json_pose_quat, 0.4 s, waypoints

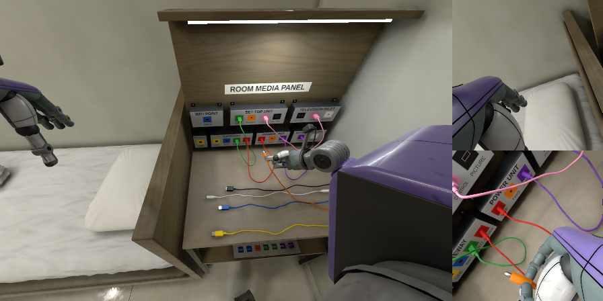R 399 -337 940, 60 67 -44, 26 -68 -68, 0, tips 19 35 107, 19 54 109, 7 45 63, -10 43 55. L 468 153 1187, 0 0 -100, -100 0 0, 96, tips 15 12 123, 21 -106 124, 4 -106 125, -13 -107 122. Base. Head -27 46. Camera 130 -36 1376, 62 -31 -72, -45 -89 0
{"right": {"position": [0.399, -0.337, 0.940], "rotation": [0.398, -0.848, 0.012, -0.350], "gripper": 0.000, "thumb": [0.019, 0.035, 0.107], "index": [0.019, 0.054, 0.109], "middle": [0.007, 0.045, 0.063], "ring": [-0.010, 0.043, 0.055]}, "left": {"position": [0.468, 0.153, 1.187], "rotation": [0.000, 0.707, -0.707, 0.001], "gripper": 0.096, "thumb": [0.015, 0.012, 0.123], "index": [0.021, -0.106, 0.124], "middle": [0.004, -0.106, 0.125], "ring": [-0.013, -0.107, 0.122]}, "base": [0.000, 0.000, 0.000], "head": [-0.467, 0.799]}

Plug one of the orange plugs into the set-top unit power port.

{"right": {"position": [0.451, -0.352, 0.970], "rotation": [0.434, -0.820, 0.165, -0.334], "thumb": [0.022, 0.058, 0.091], "index": [0.024, 0.033, 0.091], "middle": [0.007, 0.044, 0.062], "ring": [-0.010, 0.042, 0.056]}, "base": [0.000, 0.000, 0.001]}
